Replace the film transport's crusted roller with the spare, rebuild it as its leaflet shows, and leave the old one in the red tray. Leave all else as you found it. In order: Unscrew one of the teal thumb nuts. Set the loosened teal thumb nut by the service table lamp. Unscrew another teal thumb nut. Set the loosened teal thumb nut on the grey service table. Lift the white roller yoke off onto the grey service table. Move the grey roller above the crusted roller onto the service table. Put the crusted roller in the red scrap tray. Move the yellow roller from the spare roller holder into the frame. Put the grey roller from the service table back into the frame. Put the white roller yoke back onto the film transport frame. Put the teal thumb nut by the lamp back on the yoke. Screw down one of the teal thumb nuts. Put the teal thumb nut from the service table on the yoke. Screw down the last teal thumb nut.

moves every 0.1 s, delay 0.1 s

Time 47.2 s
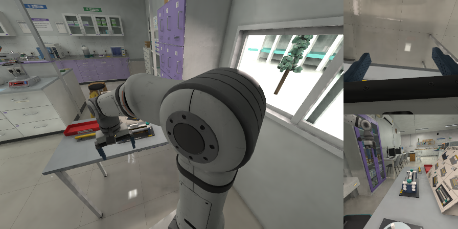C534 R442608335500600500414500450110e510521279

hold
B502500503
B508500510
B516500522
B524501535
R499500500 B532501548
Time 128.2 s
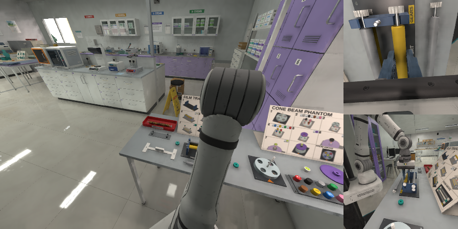C534 R557644365500600500471500404018e526525302

R500505500
R500505500
R500505500
R500505500
R500505500
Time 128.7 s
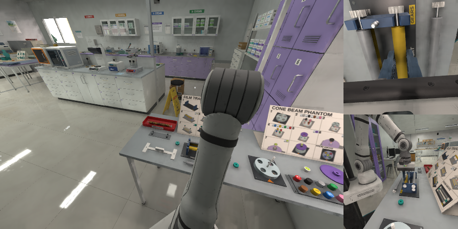C534 R557647365500600500471500404018e527525304

R500505500
R500505500
R500505500
R500505500
R500505500
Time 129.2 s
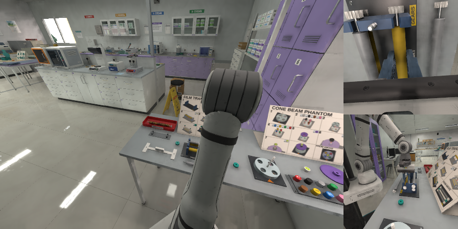C534 R557650365500600500471500404018e528526306

R500504500
R500503500
hold
hold
R500500500
hold
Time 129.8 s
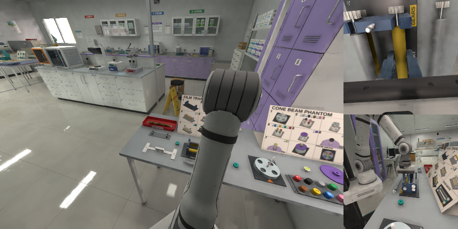C534 R557651365500600500472500404018e528526307

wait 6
R500500500500500500512
hold
hold
hold
hold
hold
R500498500500500500513
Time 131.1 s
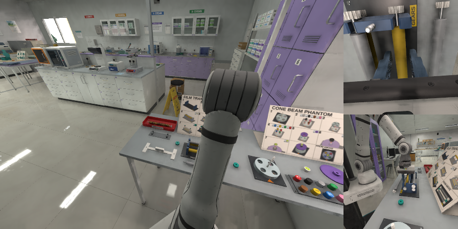C534 R557652365500600500471500404030e528526307

R500490500
R499482498
R498477492
R497479484
R494489471
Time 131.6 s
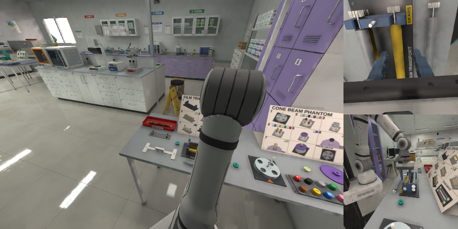C534 R556644363500600500472500404043e526525301

R492500462
R493506465
R495506476
R498504488
hold
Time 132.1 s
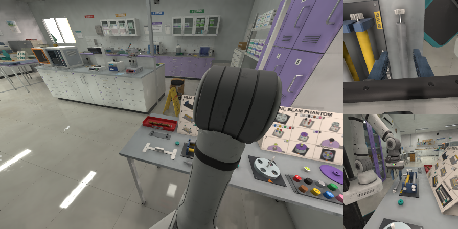C534 R553644347500600500471501404043e521521288

hold
R499501501500500501488
R497507501
R496515501
R496524501
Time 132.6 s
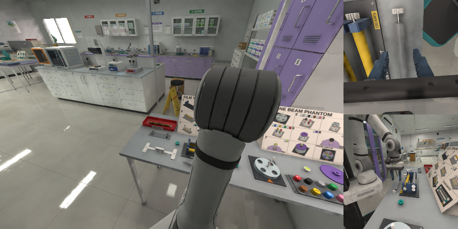C534 R552648348499600500471500404034e522522291

R497529501
R499526500
R500519500
R500509500
hold
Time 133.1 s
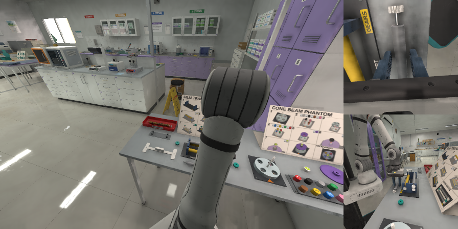C534 R551659348499600500471500404031e527524300

hold
R500500500500500500478
R500500500
hold
hold
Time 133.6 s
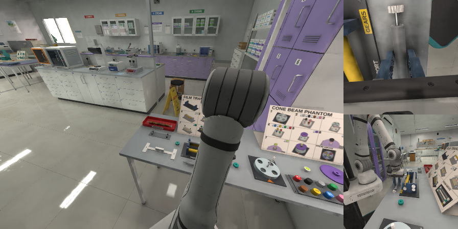C534 R551659348499600500471500404020e527524301

hold
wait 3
R500492500
R500484501
R501474503
R503468509
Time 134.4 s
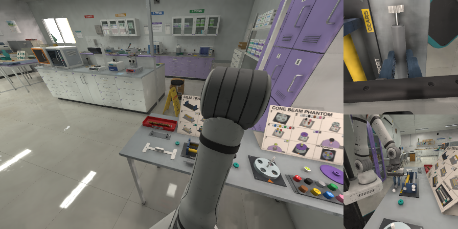C534 R551655348500600500471500404018e524523296

R506465520
R508467529
R509476533
R509486530
R507496521
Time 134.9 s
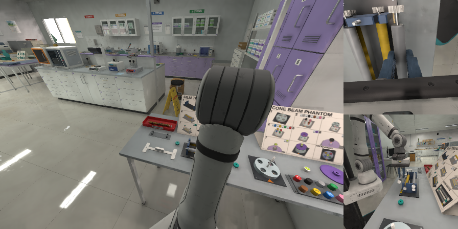C534 R555639361500600500471500404018e524523296

R504504512
R501505505
hold
hold
hold
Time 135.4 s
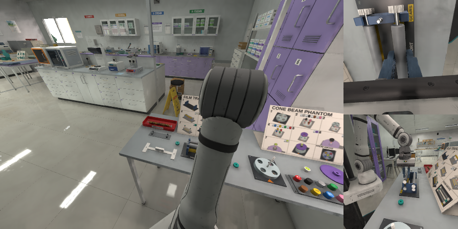C534 R557640365500600500471500404018e525524299

R500500500
R500501500
R500503500
R500505500
R500505500
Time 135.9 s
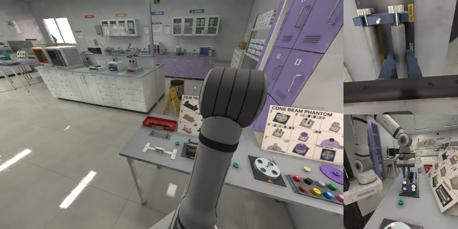C534 R557641365500600500471500404018e525524300

R500504499
R500504499
R500505500
R500505501
R500504500
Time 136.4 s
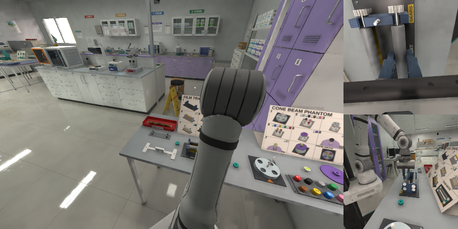C534 R557644365500600500471500404018e526525302

R500504500
R500505500
R500505500
R500505500
hold
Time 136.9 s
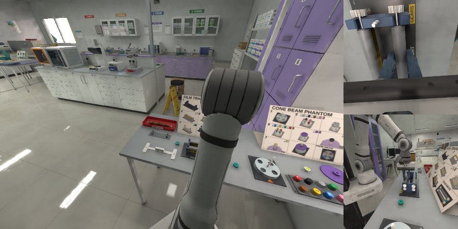C534 R557647365500600500471500404018e527525304

R500500500
hold
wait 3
R500500500500500500512
hold
hold
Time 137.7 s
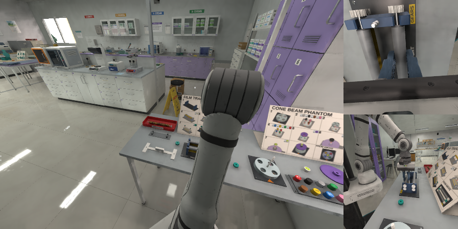C534 R557647365500600500471500404018e527525304

hold
R500500500500500500521
R500494500
R500486500
R495480501
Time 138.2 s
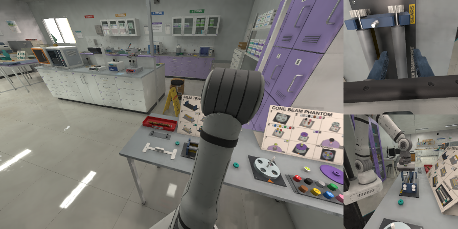C534 R557645365500600500471500404051e526525302

R487479502
R474482505
R460486508
R450491510
R446493511
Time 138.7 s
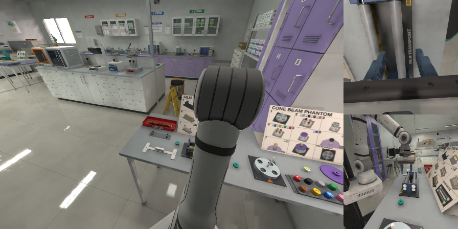C534 R546636367500600500471500404051e521523297

R445495510
R444497510
R444498511
R444499511
R444500511
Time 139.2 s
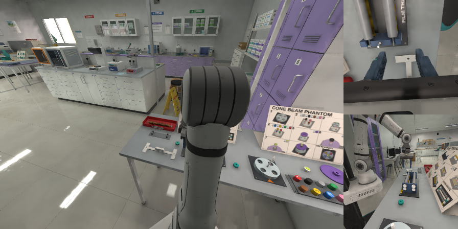C534 R514634373501600500471500404051e513523297

R444500511
R446501510
R449501510
R457501508
R469501506
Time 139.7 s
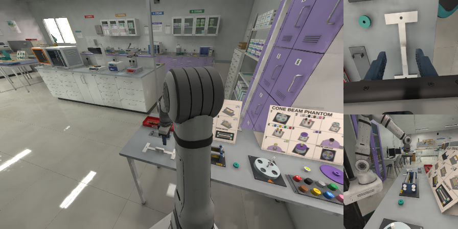C534 R486634379501600500471500404051e506525304

R482501504
hold
hold
R500499500
R500499500500500501476
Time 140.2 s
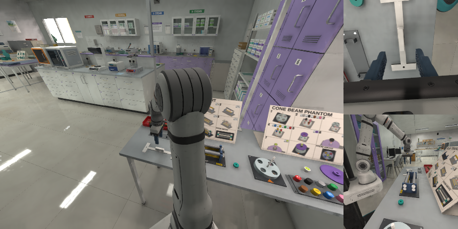C534 R480634380500600500471500404051e504525306

R500504500
R500512500
R500522500
R500531499
R500536499
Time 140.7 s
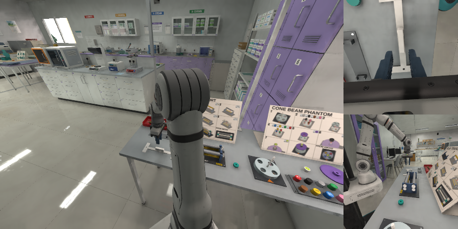C534 R479639380499600500471500404027e503526308

R500536500
R500530500
R500522500
R500513499
R500506499
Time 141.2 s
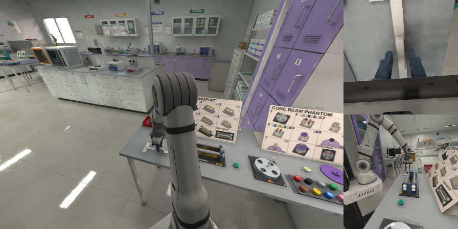C534 R479656380499600500471500404027e500531319

hold
R500499500500500500479
hold
hold
hold
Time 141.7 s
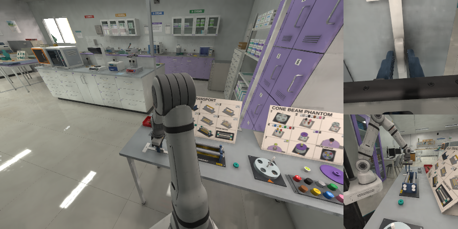C534 R479657380499600500471500404014e500531319

hold
hold
R500491500
R501480500
R505467499
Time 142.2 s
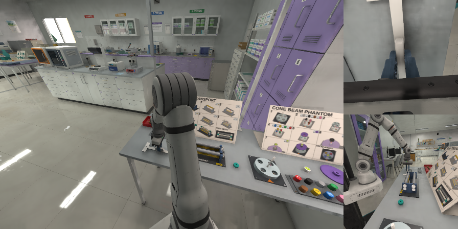C534 R479653380499600500471500404013e501530316

R511458499
R523456499
R534461498
R544471496
R550480496
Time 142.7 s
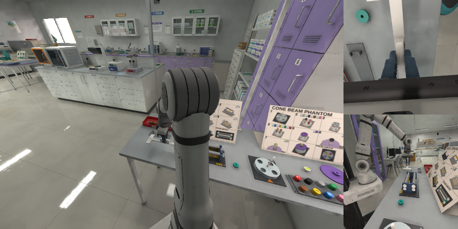C534 R493633379499600500471500404013e509524302

R553488496
R555493496500500499500
R555498495
R556500496
R556502496
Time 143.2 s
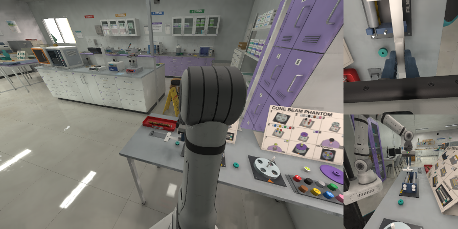C534 R522630376499600500471500404013e516523297

R555503496
R552504496
R547505497
R534507498
R520509499
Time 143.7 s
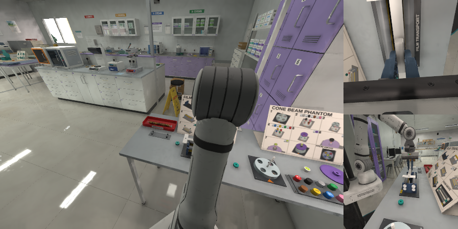C534 R546631374499600500471500404013e521523299

R508506499
hold
R500500500
hold
hold
